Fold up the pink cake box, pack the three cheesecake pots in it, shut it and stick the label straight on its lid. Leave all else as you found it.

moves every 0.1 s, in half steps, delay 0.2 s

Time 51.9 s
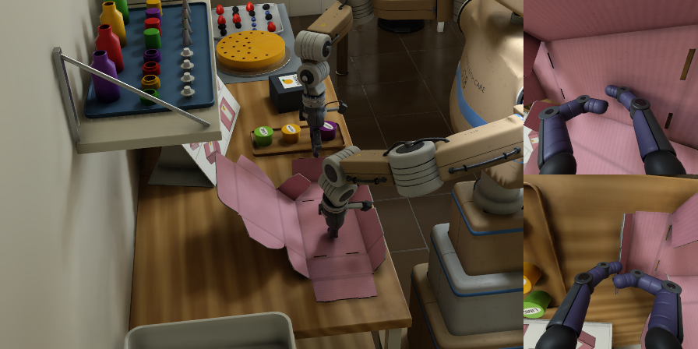C536 R520795670501600491508491401000t500510640i500511608e551708714 L525809605497590542505543410000t500500646i500488608e562718541

Rt500499502
Rt500497503
Rt500495504
R504500500t500494505
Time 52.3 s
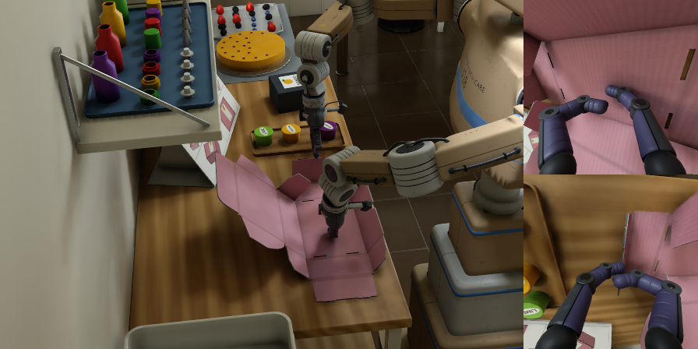C536 R520795670501600490508490401000t500513639i500511608e552708714 L525809605497590542505543410000t500500646i500488608e562718541

R503494512t500493506e503484508
R503488518492500499500t500493505e510480527
R501480518474500498500t500492504
R501478514464500497500t500495501
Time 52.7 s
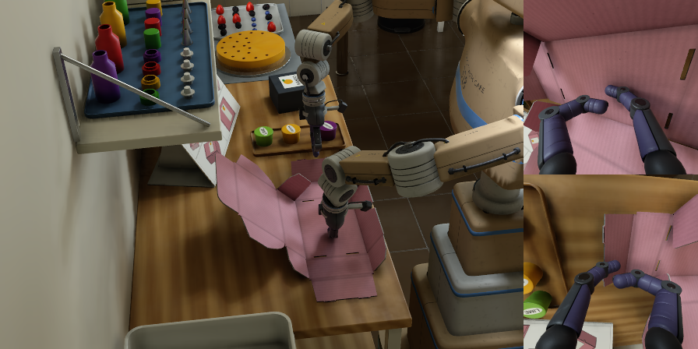C536 R520795671501599490508490401000t500506644i500511608e552707715 L525809605497590543505543410000t500499645i500488608e562718540

R501484510464500497500
R502488504472500498500
R502492500
R500494498496500500500
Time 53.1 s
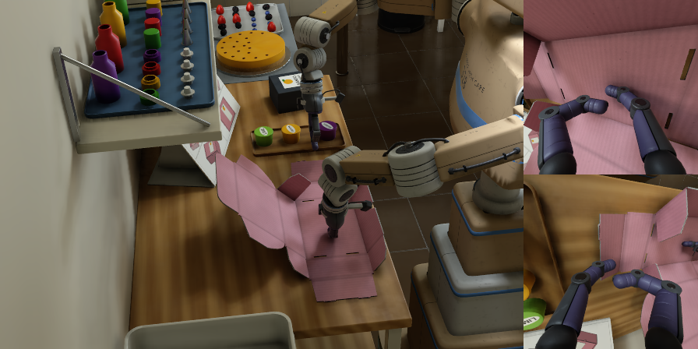C536 R520791674503594466508466406000t500500646i500511608e558707728 L525809605497590542505543410000t500500646i500488608e562718540

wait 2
Lt500515507
hold
R504498500
hold
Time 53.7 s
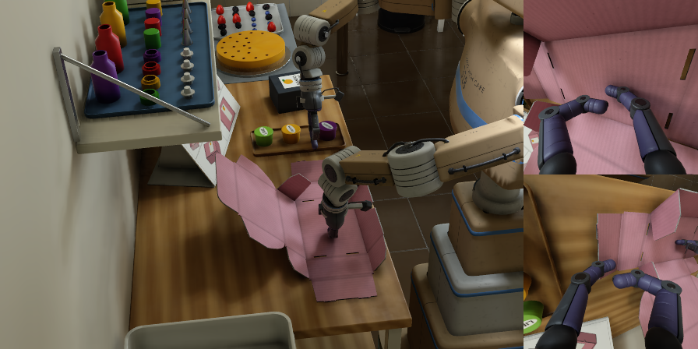C536 R520791673503593463508462408000t500500646i500511608e559708730 L525809605497590542505543410000t500499646i500488608e562718540

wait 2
Rt500491504i500503510
Rt500468507i500518529
Rt500444504i500544538 Lt500516506
Rt500444498i500553527
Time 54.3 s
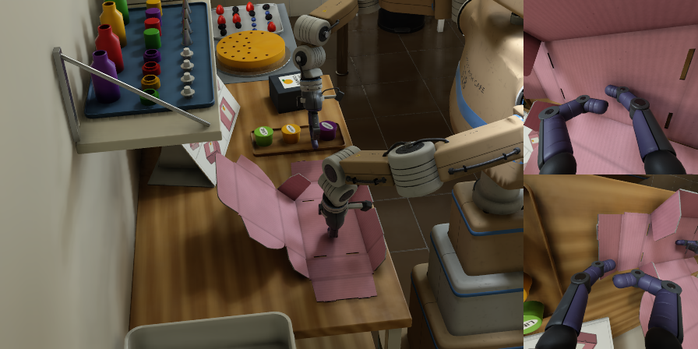C536 R520791674503593463508463408000t500498647i500511610e559708730 L525809605497590543505543410000t500499646i500488608e562718540

Rt500457493i500545510
Ri500525500
hold
Ri500503499
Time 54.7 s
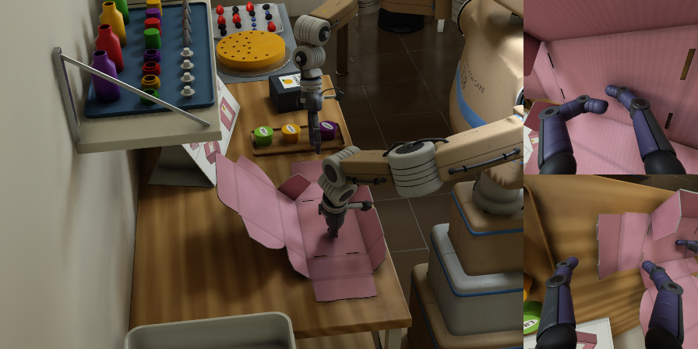C536 R520791674503593463508463408112t500435649i500563648e559708730 L525809605497590543505543410000t500500646i500488608e562718540

Rt500503500i500496500
R504500502494500503500t500512500i500488500
R503504506485500507500
R503506508481498506500t500510499i500490499
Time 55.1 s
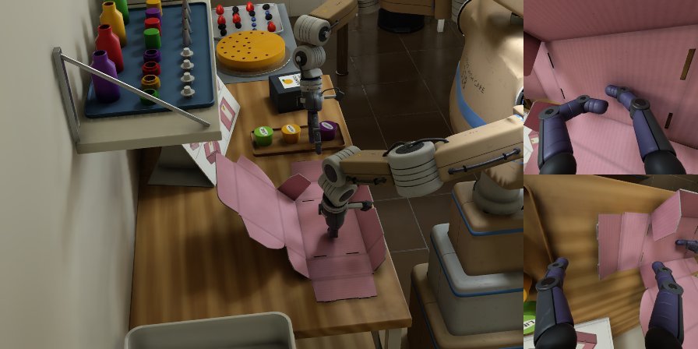C536 R520791674503592462508462408126t500428647i500571647e559708730 L525809605497590543505543410000t500500646i500488608e562718540

R505506508479498506500t500506499i500490499
R503508510479498508500t500505500i500489500
R503508510479498508500t500505500i500488500
R505508508479498508500t500507500i500488500
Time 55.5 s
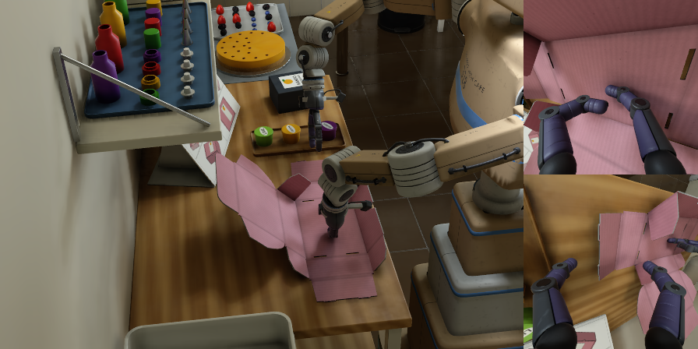C536 R520793675499586450511450414098t500442646i500556647e564711737 L525809605497590543505543410000t500500646i500488608e562718540

R505508508479498508500t500508500i500488500
R503506508479498508500t500508500i500488500
R503506508479498506500t500508500i500488500
R503508506481500506500t500508500i500495500
